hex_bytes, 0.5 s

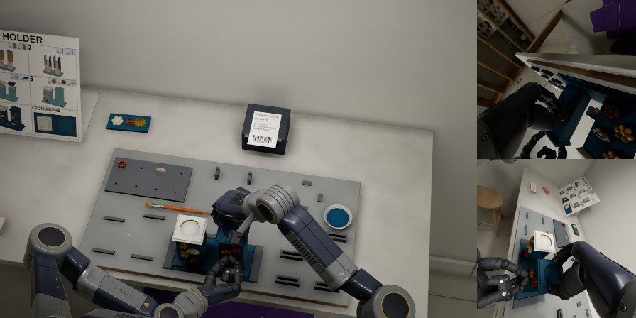R -39 1435 839, 0 100 1, -76 0 65, 41, tips 14 20 124, 24 75 125, 6 76 125, -10 40 66, -21 39 59. L -55 1508 793, 17 2 99, -85 -51 15, 0, tips 15 -45 122, 23 -51 124, 6 -54 124, -10 -40 59, -21 -40 53. Base. Camera 1621, -1 81 58, 100 2 0

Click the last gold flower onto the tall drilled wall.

7FA80280380080080081B7FF7F07FA8008008008027F27F78008008008008008008087FE797800800800FFF8008008008008008008008008008017F57EC7F67E77E2800800800
